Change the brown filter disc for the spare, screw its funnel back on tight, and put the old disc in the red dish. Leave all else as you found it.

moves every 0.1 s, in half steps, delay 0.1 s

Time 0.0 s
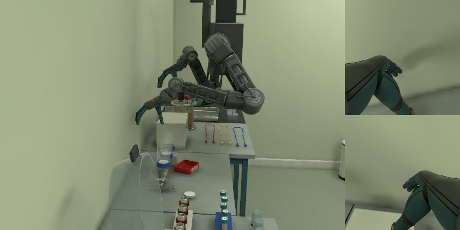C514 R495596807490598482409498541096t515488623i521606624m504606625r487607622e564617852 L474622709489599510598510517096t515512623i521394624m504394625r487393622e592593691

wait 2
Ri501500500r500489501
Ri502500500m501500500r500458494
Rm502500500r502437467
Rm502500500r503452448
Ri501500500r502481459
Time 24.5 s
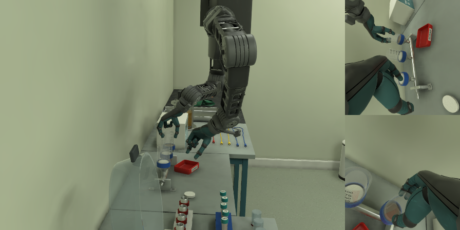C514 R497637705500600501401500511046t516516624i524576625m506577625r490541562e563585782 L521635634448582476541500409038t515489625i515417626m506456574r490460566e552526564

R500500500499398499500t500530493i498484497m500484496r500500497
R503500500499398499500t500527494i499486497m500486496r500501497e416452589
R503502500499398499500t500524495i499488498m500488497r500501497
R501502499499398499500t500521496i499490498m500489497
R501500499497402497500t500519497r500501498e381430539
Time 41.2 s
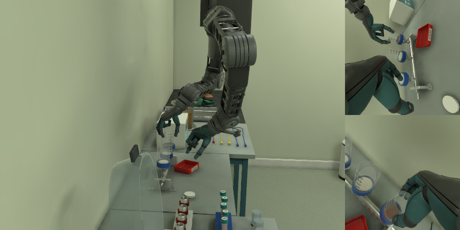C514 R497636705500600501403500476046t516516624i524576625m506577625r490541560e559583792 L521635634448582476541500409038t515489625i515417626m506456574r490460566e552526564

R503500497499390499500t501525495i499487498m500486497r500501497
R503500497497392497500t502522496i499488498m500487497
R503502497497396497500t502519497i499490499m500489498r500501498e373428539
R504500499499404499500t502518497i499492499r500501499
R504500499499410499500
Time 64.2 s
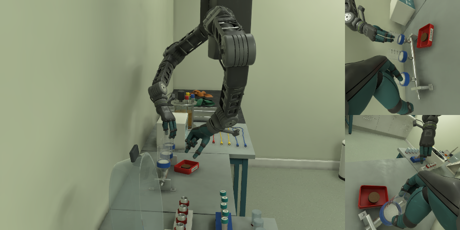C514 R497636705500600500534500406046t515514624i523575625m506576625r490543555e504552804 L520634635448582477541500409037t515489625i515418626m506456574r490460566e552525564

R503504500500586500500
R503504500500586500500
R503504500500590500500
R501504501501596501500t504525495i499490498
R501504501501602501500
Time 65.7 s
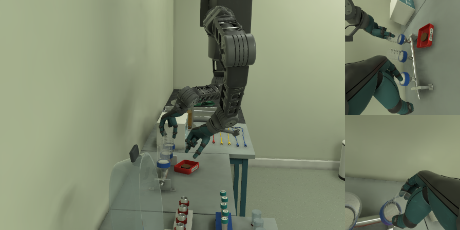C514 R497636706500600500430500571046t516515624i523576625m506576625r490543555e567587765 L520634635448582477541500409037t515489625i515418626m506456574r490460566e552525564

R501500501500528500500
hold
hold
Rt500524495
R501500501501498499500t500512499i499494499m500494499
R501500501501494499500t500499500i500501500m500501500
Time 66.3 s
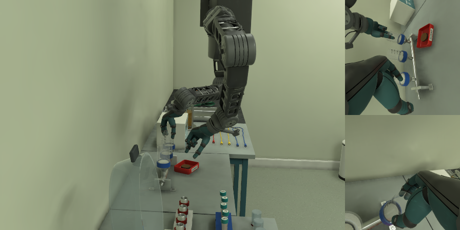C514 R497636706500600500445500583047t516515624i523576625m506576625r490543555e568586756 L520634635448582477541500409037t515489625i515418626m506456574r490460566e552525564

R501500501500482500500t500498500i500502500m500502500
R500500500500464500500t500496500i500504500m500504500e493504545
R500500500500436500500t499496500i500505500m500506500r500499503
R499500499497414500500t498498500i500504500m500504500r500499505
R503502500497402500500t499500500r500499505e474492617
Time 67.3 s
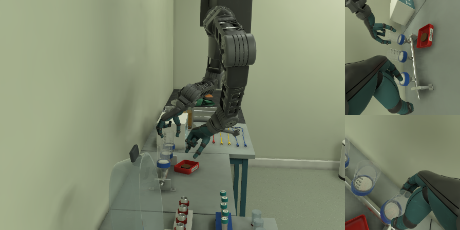C514 R497637705500600501402500481058t515510625i523583625m506583625r490541565e557582794 L520634635448582477541500409037t515489625i515418626m506456574r490460566e552525564

R500498497499398499500e403444571
R500500497499398499500
R497500500499402499500
R500500500497404497500
R497500500497408497500
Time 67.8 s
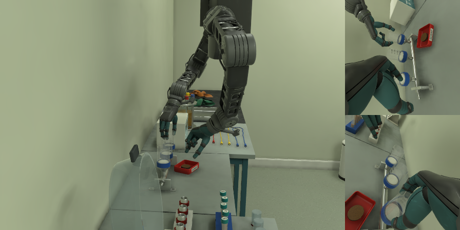C514 R497637705499600501456501410057t515510625i523582625m506583625r490540566e532568811 L520634635448582477541500409037t515489625i515418626m506456574r490460566e552525564

R494498500499414499500
R496498498499416499500
R500500497500416497500
R499498496500418497500
R502498496499422499500
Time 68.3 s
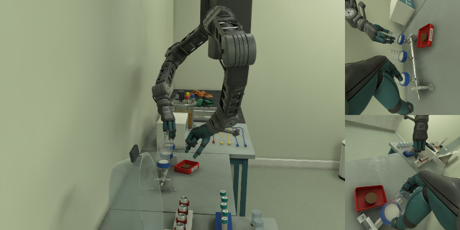C514 R497637705499600500533501406057t515510625i523582625m506583625r490540566e505551806 L520634635448582477541500409037t515489625i515418626m506456574r490460566e552525564

R500498497499432499500
R499498499499458499500
Rt499501500
Rt499502500
hold
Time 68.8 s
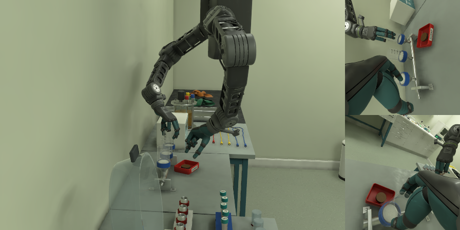C514 R497636704500600499572499431058t515510625i523582625m506583625r490540566e499551796 L520634635448582477541500409037t515489625i515418626m506456574r490460566e552525564

Rt500501500i500495500m500495500
R501502499501502501500t500500499
R501502499501506501500t500500499i500495500m500495500
R500500500500514500500t500501500i500499500m500498500
R499500501500528500500t501511500i500497500m500496499r500500499
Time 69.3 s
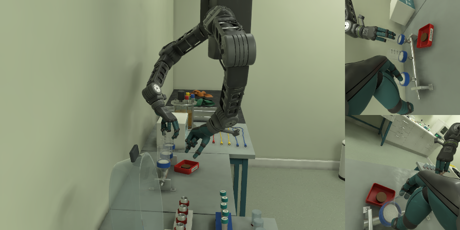C514 R497636704500600500570500429053t515510624i523577625m506577626r490540566e499551797 L520634635448582477541500409037t515489625i515418626m506456574r490460566e552525564

R500502503500556500500t502524497i500491498m500491497r500500497
R501502501500580500500t503534493i499485497m500486496
R504500502500588500500t504535491i498484496m500485495r500500497e550516554
R504500502500584500500t505536491i498481496m499482495r500500497
R504500499500584500500
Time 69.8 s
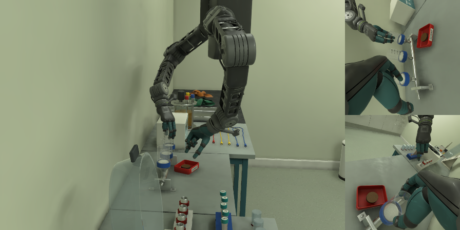C514 R497636705500600500525501403046t513515624i524576625m506576625r490540562e506552807 L520634635448582477541500409037t515489625i515418626m506456574r490460566e552525564

R504500499500586500500t506533491i499482496m500483495r500500497
R506502500500590500500t506530493i499485497m500486496
R504502502500596500500t506526495i499487498m500488497r500501497
R506500500500602500500t506522496i498489498m500490497
R506502500501604501500t506519497i498490499m500491498
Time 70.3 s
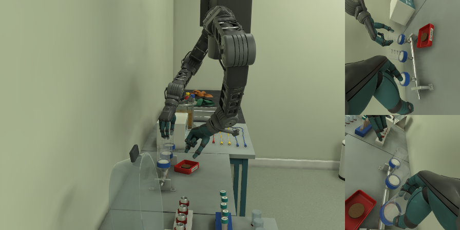C514 R496636705501600500449500414046t513514624i524576625m506575625r490541558e532568811 L520634635448582477541500409037t515489625i515418626m506456574r490460566e552525564

R506502500501604501500t505517498i499491499m500491498r500501499
R504500499501604501500i499490499e591552416
R504500499500604500500t504519497i499488498m500490497r500501499
R503500500501602499500t504521497i499487498m500489497
R503500500503602500500t503522496e550526383
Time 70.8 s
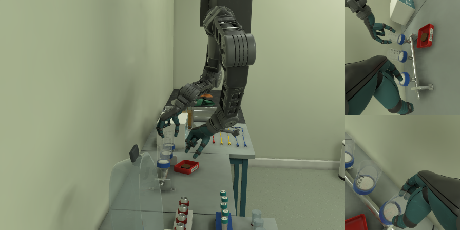C514 R496637706500600499400500491047t515514624i523576626m506576625r490542556e558583792 L520634635448582477541500409037t515489625i515418626m506456574r490460566e552525564

R501500499503604500500t503523496i499486497m500488497
R501500499503602500500
R501500499501590499500e515502393
R500500500501572499500i498487498m499489497
R499500499501540499500
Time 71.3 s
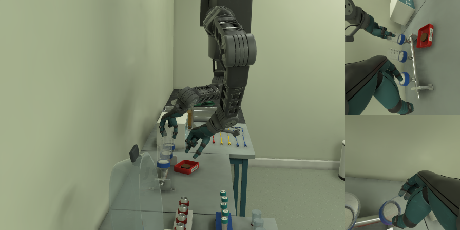C514 R497637706500600500430500572046t515514624i524576625m506575625r490543556e568586763 L520634635448582477541500409037t515489625i515418626m506456574r490460566e552525564

hold
R500500500500502500500
hold
hold
Rt502516497i499491498m500493498
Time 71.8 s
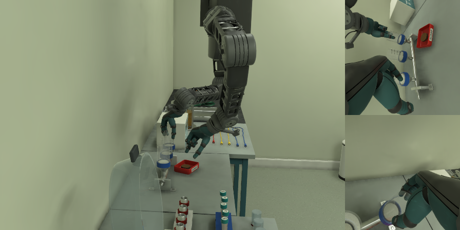C514 R497637706500600500444500583046t515514625i523576626m506575625r490543556e568586757 L520634635448582477541500409037t515489625i515418626m506456574r490460566e552525564

R499500499500496500500t500505500i500497500m500498500
R499500499500482500500t500499500i500501500m500501500
R499500499500464500500t500497500i500503500m500503500
R500500497500436500500t500495500i500506500m500506500
R501500499500414500500t500496500i500506500m500507500r500498505e482500604
R501500501500402500500t500500499i500503500m501505500r500497506
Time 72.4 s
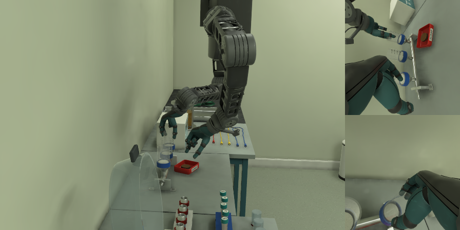C514 R496637705500600500424500565054t515510625i523580626m505579625r490543556e567587765 L520634634448582477541500409037t515489625i515418626m506456574r490460566e552525564

R501502501499400499500t500502500m501502500r500498507
R503502497497400500500m501500500r500500505e452474613
R501500499497400500500
R499500501499400499500r500500502
R500500500499400499500e415452585
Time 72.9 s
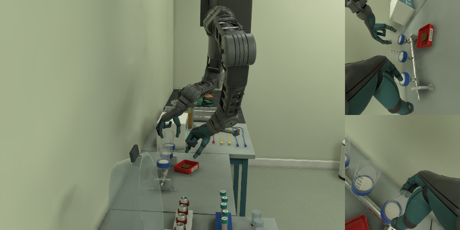C514 R497637705500600501402500481058t515510624i523583626m507583625r490540565e557582794 L520634635448582477541500409037t515489625i515418626m506456574r490460566e552525564

R500500497497400500500
R499498499499400499500
R499500499497402497500
R497500500497404497500e368422516
R497500500499408499500
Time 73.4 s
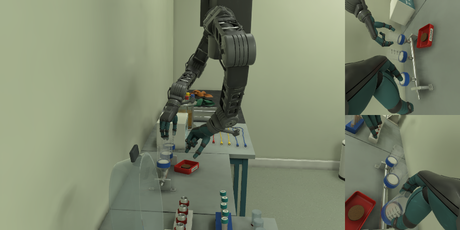C514 R498637705499600501456500410058t515510625i523583626m507583625r490540566e532567811 L520634635448582477541500409037t515489625i515418626m506456574r490460566e552525564

R496498501499414499500
R497498500500416497500e401436461
R496500498500416497500
R499500496500416497500
R502498496499422499500
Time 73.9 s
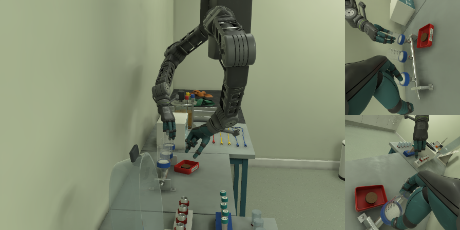C514 R497637705499600500533500406058t515510625i523583626m507583625r490540566e504550805 L520634635448582477541500409037t515489625i515418626m506456574r490460566e552525564

R502498496499432499500
R500498497500460500500
R499500499500486500500t499501500
Rt499502500
R500500500
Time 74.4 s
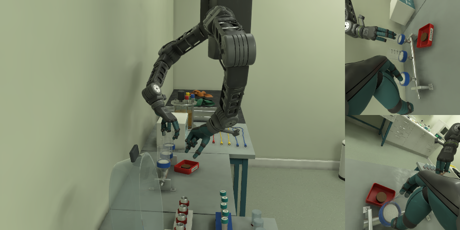C514 R497637704500600500572500431058t515510625i523583626m507583625r490540566e498550796 L520634635448582477541500409037t515489625i515418626m506456574r490460566e552525564

Rt500505500i500496500m500495500
R500500500500502500500t500500499
R500500500500506500500t500499500i500495500m500495500
R501500499500514500500t500499500i500495500m500495500
R500500500500528500500t500503500i500499500m500499500
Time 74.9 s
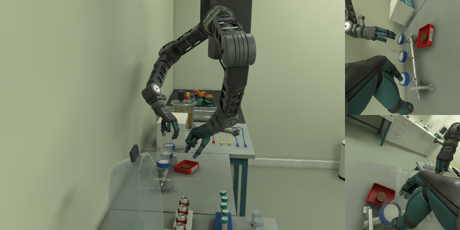C514 R497637704500600500571500429053t515510624i523579626m507578626r490540566e498550796 L520634635448582477541500409037t515489625i515418626m506456574r490460566e552525564

R500502503501558501500t501513499i500497499m500496499r500500499
R501502501500582500500t502526496i499491498m499491497r500500497e552518559
R504502502500590500500t504536492i499484497m499484495e574538559
R504500502500588500500i499484497r500500497
R504500499500588500500t506536490i499481496m500481494r500500497
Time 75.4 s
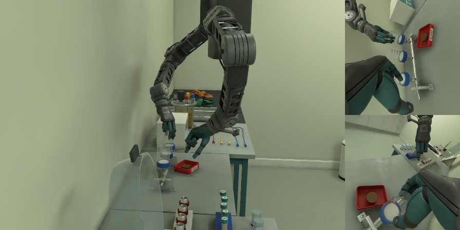C514 R497637705500600501516501401046t512515624i523576625m506576625r490540563e512556809 L520634635448582477541500409037t515489625i515418626m506456574r490460566e552525564

R504502499500588500500t506535491m500482494r500500497
R506500500500592500500t506530493i498484497m500484495r500500497
R506500500500596500500t506527494i498487497m499486496r500501497
R506502500500602500500t506523496i498489498m499488497
R504502502501604501500t506520497i499490499m500490498r500501498
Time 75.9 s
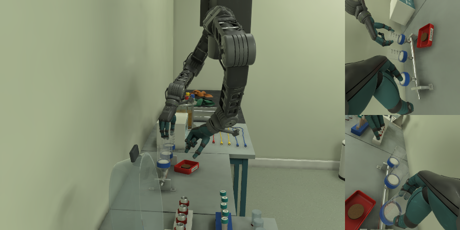C514 R496637705501600500445500416046t512515624i524576625m506576625r490540558e535569810 L520634635448582477541500409037t515489625i515418626m506456574r490460566e552525564

R503500500501604501500t505518498m500491498r500501499
R503500500501604501500t504517497m500490497e591548410
R503502500501604501500r499501499
R503502500503602500500t503518497i499489498r499501499
R503500500501602499500t503522496i499488497m500488497e547524380
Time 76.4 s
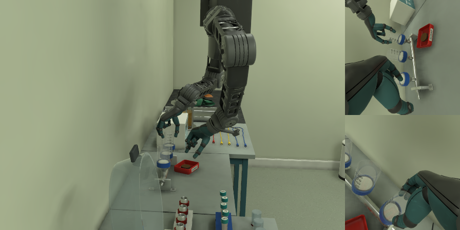C514 R496637706500600499400500494047t515514624i524576626m506576625r490542556e561583790 L520634635448582477541500409037t515489625i515418626m506456574r490460566e552525564

R501500499501604499500t503526495i499486497m500487497r500501500
R500500500503600500500t503528494i498485497m500486496
R501500499503588500500e508498397
R500500500501566499500e488496432
R500498500501534499500t504527494
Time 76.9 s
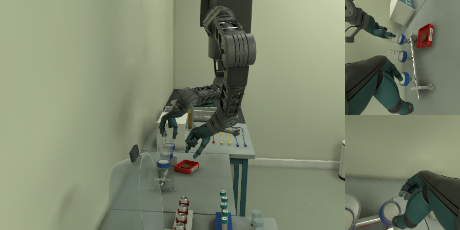C514 R497637706500600499432500574046t514514624i523576625m506575625r489543556e569586761 L520634635448582477541500409037t515489625i515418626m506456574r490460566e552525564

L500500500
Rt503526495i499487498m500488497
Rt503525495
Rt502524496i499488498m500489497
Rt502523496
R497498500t502522496i499489498m500490497
R496498498t502521496
hold
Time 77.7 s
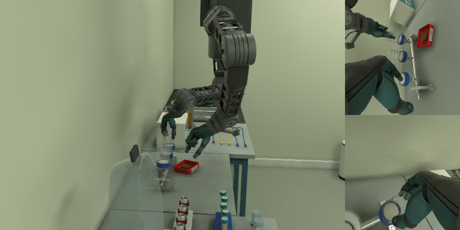C514 R497637706500600500444500583047t515514624i523576625m506575625r489543556e568586757 L520634635448582477541500409037t515489625i515418626m506456574r490460566e552525564

hold
Rt501513498i499493499m500494498
R497498500500496500500t500502500i500499500m500499500
R499498499500482500500t500499500i500502500m500502500
R499498499499464501500t500497500i500504500m500504500
R499500499499436501500t501496500i500506500m500507500r500499501
R501502499500414500500m500506500r500499505e482500604
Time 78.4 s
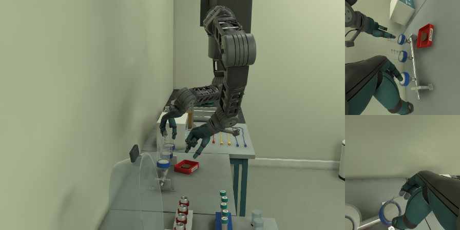C514 R496637706500600500434500575052t515511624i523578625m506578625r489543556e568586761 L520634635448582477541500409037t515489625i515418626m506456574r490460566e552525564

R503502500500402500500t500501500r500499505
R501500499499400499500m500501500r500499505
R501500499499400499500r500499505e452476613
R501500499499400499500r500499504
R501502501499400499500e427458601
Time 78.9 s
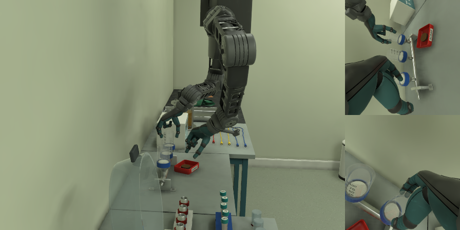C514 R497637705500600501400500499057t515510624i523583626m506583625r490541563e560584789 L520634635448582477541500409037t515489625i515418626m506456574r490460566e552525564

R501502499497400500500r500499501
R500500500497398500500
R500498500499400499500
R497500500499402499500e376430536
R499500499497404497500
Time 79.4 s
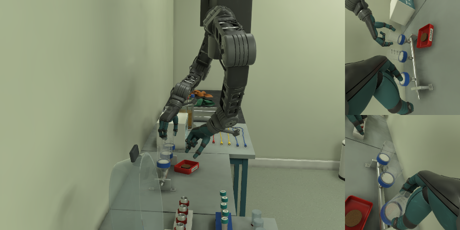C514 R497637705499600501440500420057t515511624i523583626m506583625r490540566e538571809 L520634635448582477541500409037t515489625i515418626m506456574r490460566e552525564

R497500500499408496500
R497500500500414497500
R497500500499416499500
R497500500499416499500e428460452
R499500499500418497500
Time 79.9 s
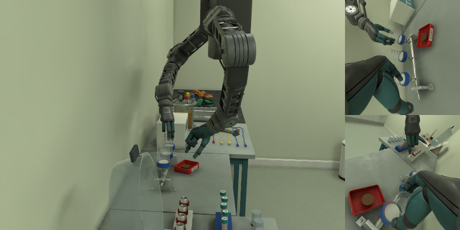C514 R497637705499600500518500402057t515511624i523583626m506583625r490540566e507552808 L520634635448582477541500409037t515489625i515418626m506456574r490460566e552525564

R502498496500422497500
R500498497499432499500
R500498497500458500500
hold
R500500500
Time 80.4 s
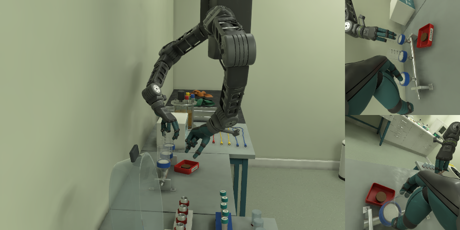C514 R497637704500600500572500430058t515510624i523583626m506583625r490540566e498550796 L520634635448582477541500409037t515489625i515418626m506456574r490460566e552525564

Rt500501500
hold
hold
R500502500
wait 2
Rt500502500i500499500m500499500
R503500500500502500500t500505500i500495500m500495500
R503500500500504500500t500501500m500495500
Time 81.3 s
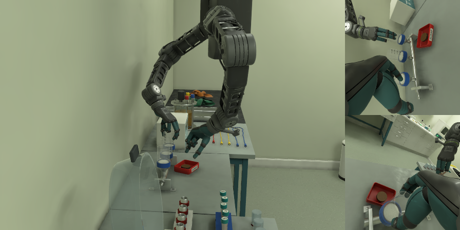C514 R497637704500600500572500431056t515511624i523582626m506582625r490540566e498550796 L520634635448582477541500409037t515489625i515418626m506456574r490460566e552525564

R500500500500514500500i500495500m500495500
R500500500500526500500t500501500i501500500m500499500
R501502501500552500500t501510499i500497499m500497499e516496537
R501502501500574500500t502524496i499490498m500491497r500500497e535504552
R503502503500584500500t504536492i498484497m499485495
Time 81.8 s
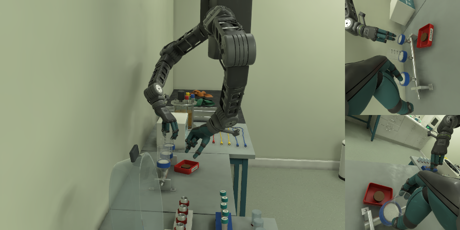C514 R497637704500600500556501417050t514512624i524577625m506577625r490540566e500550800 L520634635448582477541500409037t515489625i515418626m506456574r490460566e552525564

R504500502500584500500t504535492i498483497m499485496r501500497e563530550
R504500499500584500500t506536491i498481496m500482495r500500497
R504500499500586500500t506535491
R504502499500590500500t506532492i499483497m500484496r500500497
R504502502499594501500t506529493i499486497m499487496r500501497
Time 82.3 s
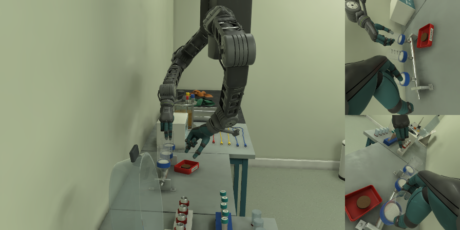C514 R497637705500600501483501401046t512515624i523576625m506576625r490540561e518559811 L520634635448582477541500409037t515489625i515418626m506456574r490460566e552525564

R504502502499600501500t506525495i499488498m499489497
R503502500501604501500t506522496i499489498m500490497r500501498
R503502500503604500500t506519497r500501498e607562433
R503500500501604501500t505518497i499489498
R503500500501604501500r500501499e579544405
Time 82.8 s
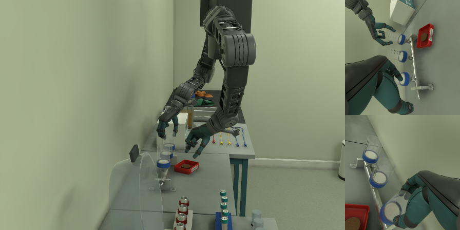C514 R496637705501600500413500451046t513515624i524577625m506576625r490542557e549577803 L520634635448582477541500409037t515489625i515418626m506456574r490460566e552525564

R503500500501604501500t504521496i499488498
R501500499503604500500t503524496i498486498m500488497r500501500
R501500499501604499500t503526495m500487497e541520380
R500500500501602499500i498485497
R500500500503592500500
